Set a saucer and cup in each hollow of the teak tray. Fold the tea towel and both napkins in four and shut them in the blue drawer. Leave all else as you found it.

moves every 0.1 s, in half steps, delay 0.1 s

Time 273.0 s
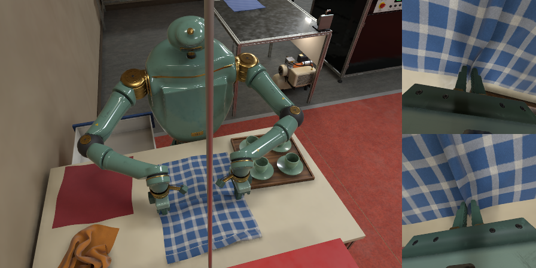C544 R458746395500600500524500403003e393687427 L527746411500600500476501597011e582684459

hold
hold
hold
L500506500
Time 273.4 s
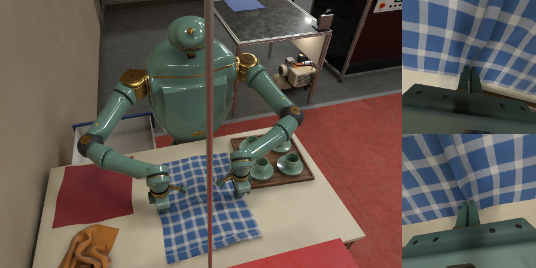C544 R458746395500600500524500403003e393687427 L527746411500600499476501597004e582684459

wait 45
R498494500 L500496500
R498482500 L500484500
R500468500 L500468500
R502458502 L500458502
R500454502 L500454500
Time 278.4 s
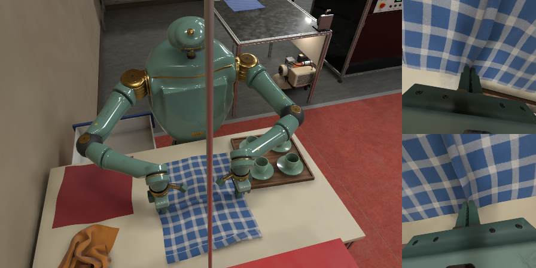C544 R457743395500600500524500403003e392685427 L527742411500600500476500597003e582682459

R500454502 L498454500
R500454500 L498454500
R500454500 L500456500
R500456502 L500456500
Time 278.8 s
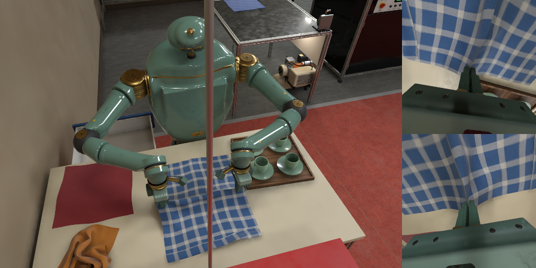C544 R458734395500600500524500403003e392679426 L527734410501600500476501597003e583675458

R500456502 L500454500
R498454500 L498456502
R500454500 L498456502
R500456500 L498454500
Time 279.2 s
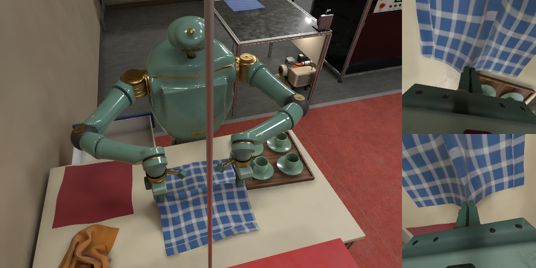C544 R457723395500600500524500403003e392673425 L527723410501600500476501597003e583669458

R500456502 L500454500500500502495
R500456502498500498500 L500456500498500502500
R500454500494500498500 L500456500496500500500
R500454500494500500500 L500454500494500498500
